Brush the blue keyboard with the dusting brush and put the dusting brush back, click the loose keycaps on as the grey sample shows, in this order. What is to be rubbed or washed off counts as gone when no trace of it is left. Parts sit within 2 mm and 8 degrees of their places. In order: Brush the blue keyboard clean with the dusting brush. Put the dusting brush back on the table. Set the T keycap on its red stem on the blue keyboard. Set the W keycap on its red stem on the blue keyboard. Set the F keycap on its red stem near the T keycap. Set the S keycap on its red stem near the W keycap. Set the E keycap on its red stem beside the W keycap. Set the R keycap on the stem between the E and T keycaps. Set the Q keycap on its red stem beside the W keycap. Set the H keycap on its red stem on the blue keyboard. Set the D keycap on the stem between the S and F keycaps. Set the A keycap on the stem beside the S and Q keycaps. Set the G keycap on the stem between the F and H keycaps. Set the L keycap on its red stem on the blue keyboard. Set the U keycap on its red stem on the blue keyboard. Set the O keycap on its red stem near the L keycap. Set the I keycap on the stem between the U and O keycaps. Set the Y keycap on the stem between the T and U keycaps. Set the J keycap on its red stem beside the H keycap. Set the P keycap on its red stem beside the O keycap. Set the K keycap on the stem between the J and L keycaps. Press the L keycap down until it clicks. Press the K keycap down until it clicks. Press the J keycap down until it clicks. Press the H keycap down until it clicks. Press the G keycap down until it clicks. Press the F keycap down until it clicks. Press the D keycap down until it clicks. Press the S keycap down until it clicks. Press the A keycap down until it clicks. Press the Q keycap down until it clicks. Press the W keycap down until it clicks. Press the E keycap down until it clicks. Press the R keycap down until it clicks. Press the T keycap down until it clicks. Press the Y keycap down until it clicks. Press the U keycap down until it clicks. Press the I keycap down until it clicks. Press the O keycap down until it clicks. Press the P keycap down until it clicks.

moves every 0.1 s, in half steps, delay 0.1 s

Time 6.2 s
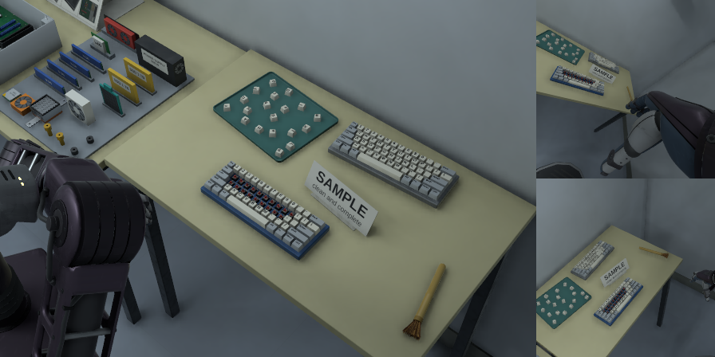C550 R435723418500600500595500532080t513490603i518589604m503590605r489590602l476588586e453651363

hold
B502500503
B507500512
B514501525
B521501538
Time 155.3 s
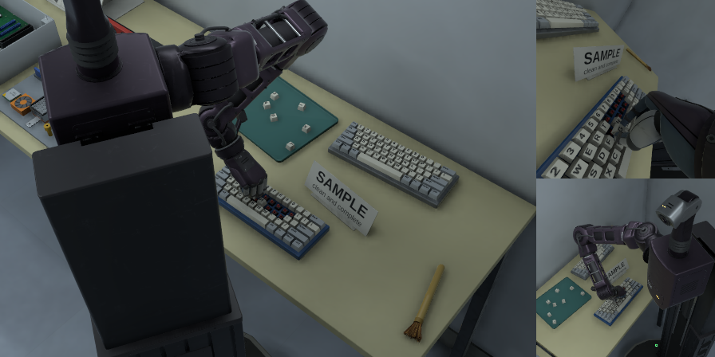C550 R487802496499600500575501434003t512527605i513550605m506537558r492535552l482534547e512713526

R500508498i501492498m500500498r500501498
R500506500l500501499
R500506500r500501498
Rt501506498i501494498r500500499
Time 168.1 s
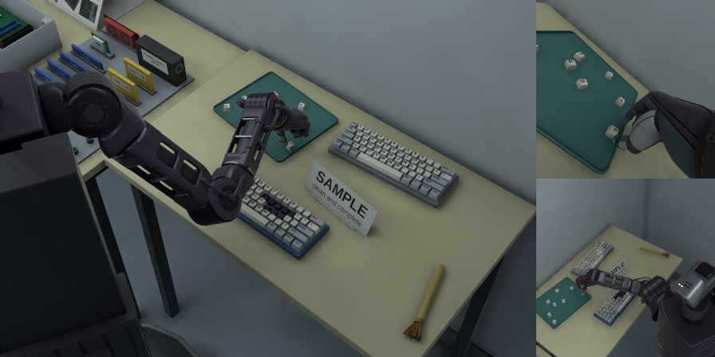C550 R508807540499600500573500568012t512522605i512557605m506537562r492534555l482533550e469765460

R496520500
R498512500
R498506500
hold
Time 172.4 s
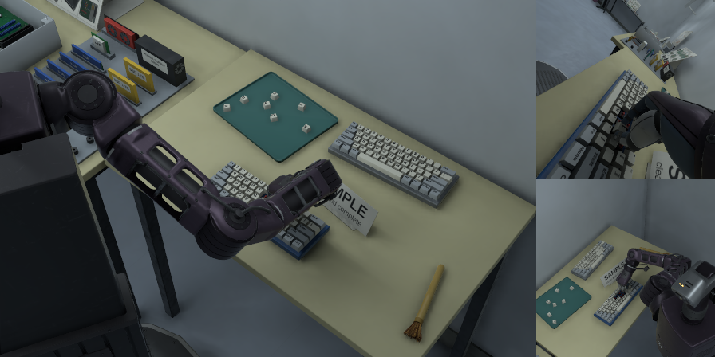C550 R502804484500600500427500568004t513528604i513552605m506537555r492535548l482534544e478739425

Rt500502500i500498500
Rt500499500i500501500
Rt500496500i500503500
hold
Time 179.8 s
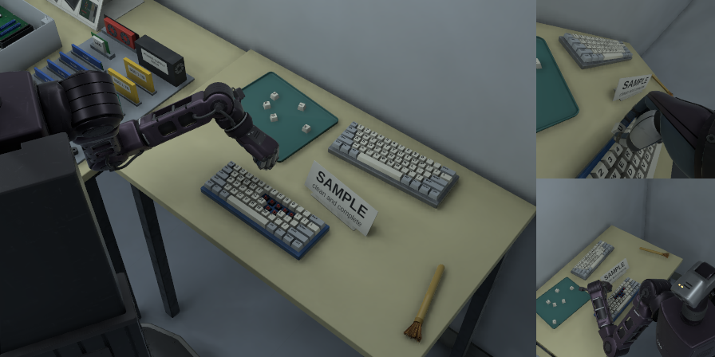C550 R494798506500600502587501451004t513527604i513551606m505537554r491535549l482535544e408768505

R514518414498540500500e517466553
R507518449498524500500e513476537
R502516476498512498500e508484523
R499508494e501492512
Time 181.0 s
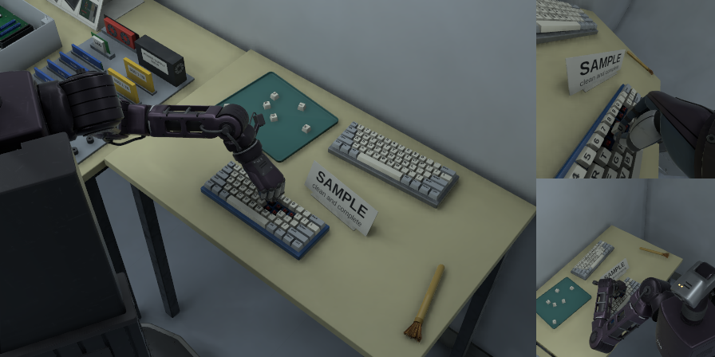C550 R497803494500600500575500433004t513527604i513551606m505537554r491535549l482535544e411762514

R498508500500502500500
R498506500
hold
hold
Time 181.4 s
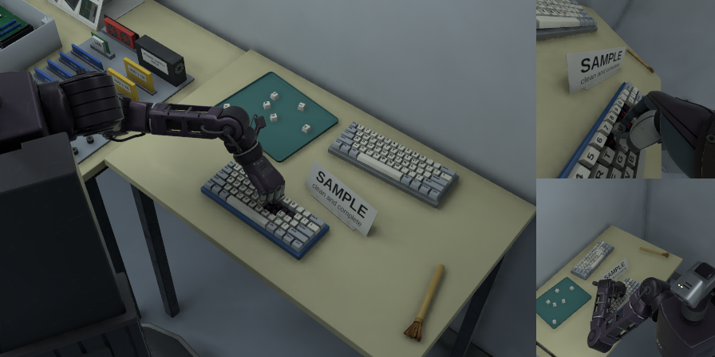C550 R496805494500600500574500433004t513527604i513551606m505537554r491535549l482535544e411761516

R498500498
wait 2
Rt500504499i500497499
Rt501500500i500499500
Rt500498500i500502500
Rt500496500i500504500
Rt500496500
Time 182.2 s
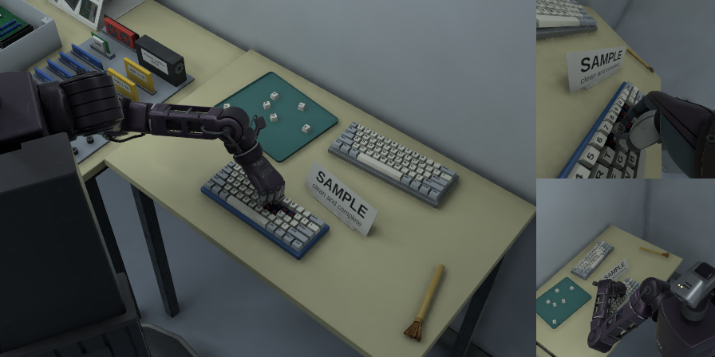C550 R496805494500600500574500433006t513526604i513552606m505537554r491535549l482535544e411761516

Ri500504500
Rt500499500m500500502r500500502l500500501
hold
R500496500t500501500i499502500
R500490502l500499501
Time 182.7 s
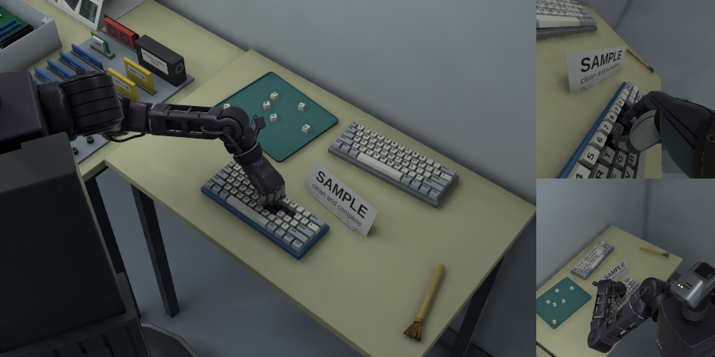C550 R496805494500600500574500433011t513522604i513556605m505537556r491535550l482535545e411761516

R499480516502494500500
R498470538500484500500i500499500m500499503r500499502l500500501
R499468570500470500500m500499504r500499503l500500501
R500474602500458500500m500500504r500499504l500500501
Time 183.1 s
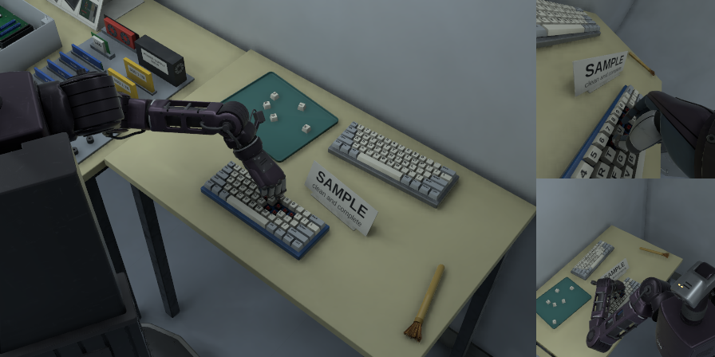C550 R497801499500600500578500438011t513523604i512557606m505536558r492534552l481534546e410758518

R500484627502450500500t500499500m500500502r500500502l500500501
R501492639500446500500m500500502r500500502l500500501
R501498643500444500500m500500502l500500501
R501500644502444500500l500500501
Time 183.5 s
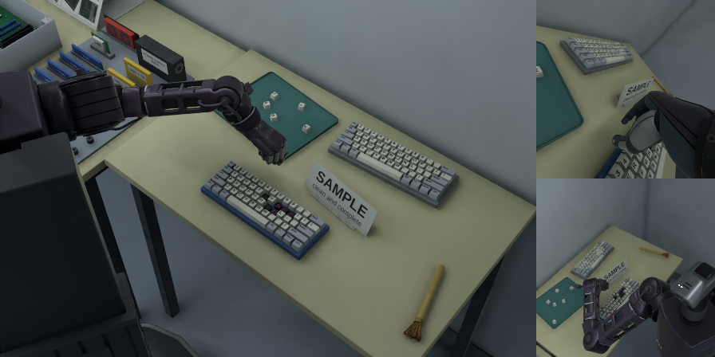C550 R497798524499600499595500467011t513522604i513556606m505536561r492534555l481534547e408756520

R499500643504444500500l500500501
R501502639502444500500l501499502
R499510623502450500500l501499502
R501516600502460500500
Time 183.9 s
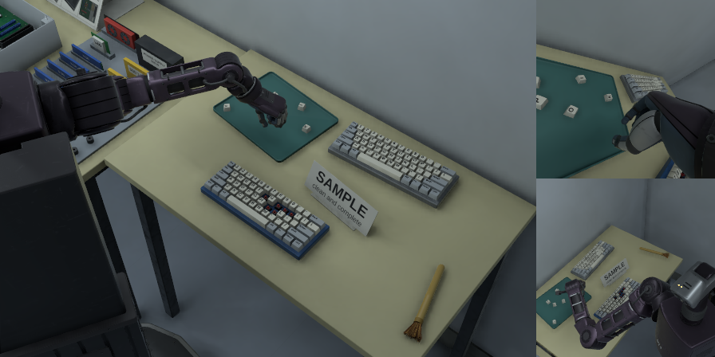C550 R497799552499600499600501505011t513522604i513556606m505536562r492534555l482533549e413754523

R500520566502474500500
R499516534502486500500
R499510512
hold
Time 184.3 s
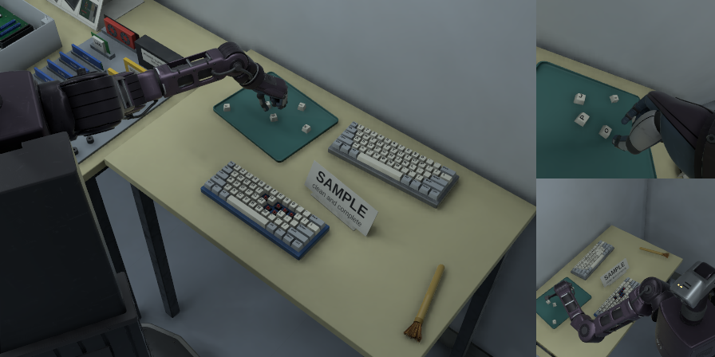C550 R497802564499600499598501521011t513522604i513556606m505536562r492534555l482533550e417754524

R500500498502500500500
hold
hold
R500512498500498500500
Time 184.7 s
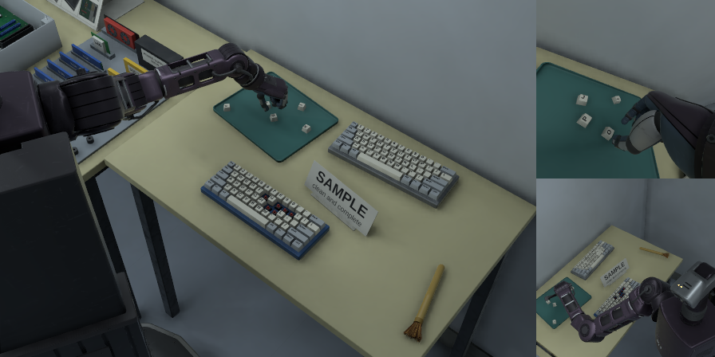C550 R497802565499600500598501521011t513522604i513556606m505536562r492534555l482533550e418754523

R500524500500496500500
R500536502500496500500
R500536502500496500500
R498530500
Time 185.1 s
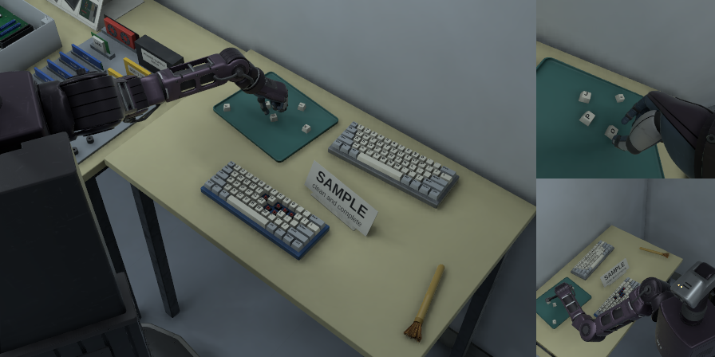C550 R498808565499600500597501523011t513522604i513556606m505536562r492534555l482533550e420756522

R498520498
hold
hold
hold
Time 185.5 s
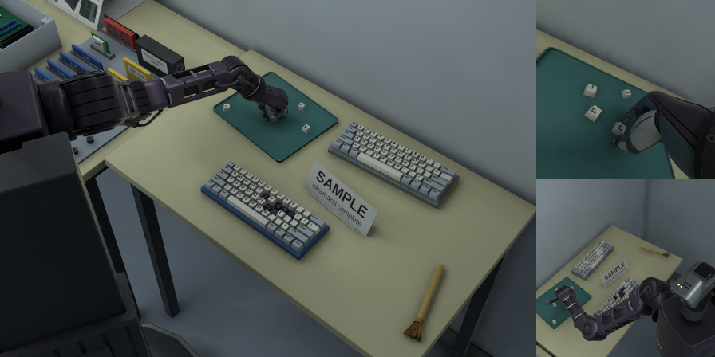C550 R498811565499600500597501524011t513522604i513556605m505536562r492534555l482533550e420757521

Rt500505500i501494500
hold
Rt500505500i500495500
Rt500502499i500496499
Rt500506498i501492497m500500498r500500498l500500499
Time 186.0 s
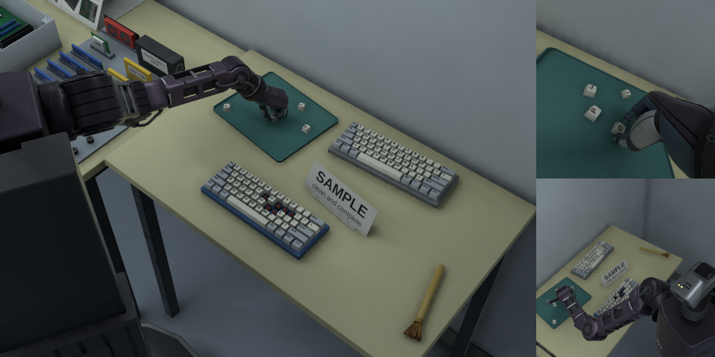C550 R498811565499600500597501524006t513526605i513552606m505536562r492534555l482533550e420757521

Rt500507498m500500497l500500498
R500496498t500508498r500500497l501500498
R500490498t501508498m500500497l501500498
R500474496r500500498l501500498
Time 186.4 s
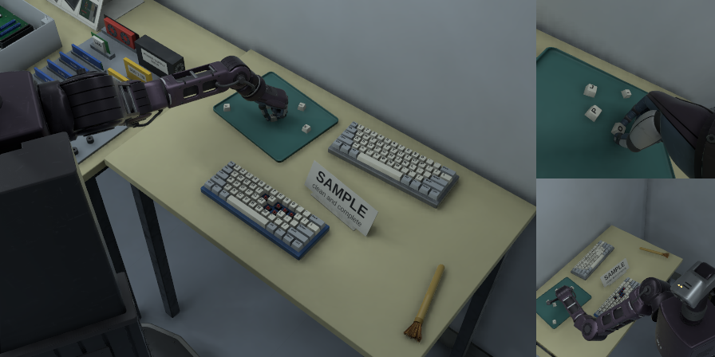C550 R498811565499600500597501524004t512526604i513550605m506536560r492534553l482533548e420757521

R499456492502502498500m500500497r500500498l500500498
R500436478502508498500
R502416460500514500500m500500497r500500498l500501498
R504414433498524500500e472474519
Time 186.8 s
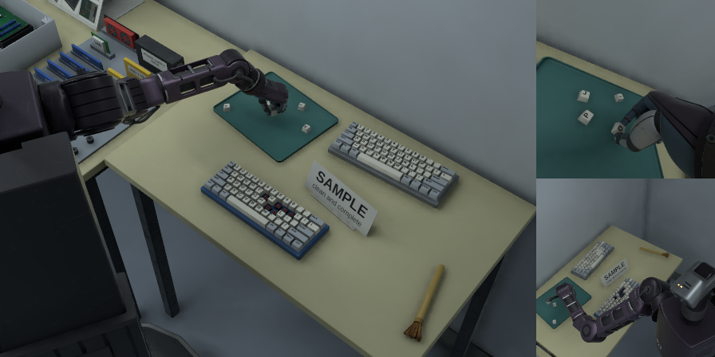C550 R498804563500600501597500522004t513526604i513550605m506537557r492533551l482533546e418755522

R506426409498532500500
R507452385500540500500
R508476367500546500500m500501499r500501499
R511492354498552500500
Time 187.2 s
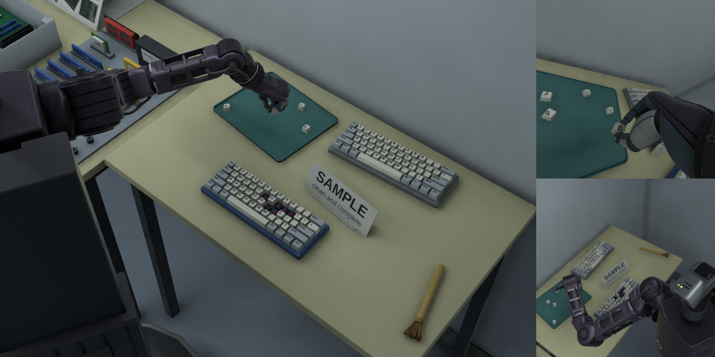C550 R499789547500600501600500503004t513527604i513550605m506537555r492533550l482534544e412752524

R510500352498552502500
R512500352498552500500e516506497
R511502354498552500500e523490510
R509514359498552500500e531496507
